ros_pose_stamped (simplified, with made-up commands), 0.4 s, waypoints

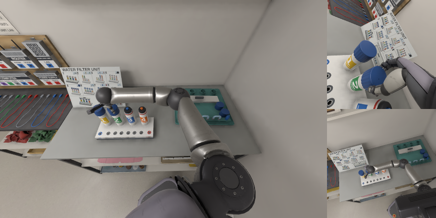R 604 12 198, 1 0 -100, 100 0 1, 51, tips 13 7 105, 20 71 105, 5 71 105, -8 34 52. Base. Head -31 52. Camera 116 -40 686, 53 -32 -78, -51 -86 0
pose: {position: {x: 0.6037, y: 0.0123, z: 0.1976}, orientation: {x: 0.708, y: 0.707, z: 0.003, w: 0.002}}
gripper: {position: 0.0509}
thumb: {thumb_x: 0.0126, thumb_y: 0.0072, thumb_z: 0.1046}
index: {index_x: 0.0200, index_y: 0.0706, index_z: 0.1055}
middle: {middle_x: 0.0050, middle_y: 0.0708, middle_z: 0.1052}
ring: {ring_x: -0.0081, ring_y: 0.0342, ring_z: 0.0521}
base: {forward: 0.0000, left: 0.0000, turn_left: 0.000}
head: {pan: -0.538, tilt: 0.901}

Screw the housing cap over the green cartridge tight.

pose: {position: {x: 0.6041, y: 0.0123, z: 0.1978}, orientation: {x: 0.810, y: 0.586, z: 0.002, w: 0.000}}
gripper: {position: 0.0357}
thumb: {thumb_x: 0.0135, thumb_y: 0.0218, thumb_z: 0.1034}
index: {index_x: 0.0198, index_y: 0.0628, index_z: 0.1053}
middle: {middle_x: 0.0050, middle_y: 0.0629, middle_z: 0.1041}
ring: {ring_x: -0.0081, ring_y: 0.0342, ring_z: 0.0487}
base: {forward: -0.0001, left: 0.0000, turn_left: 0.000}
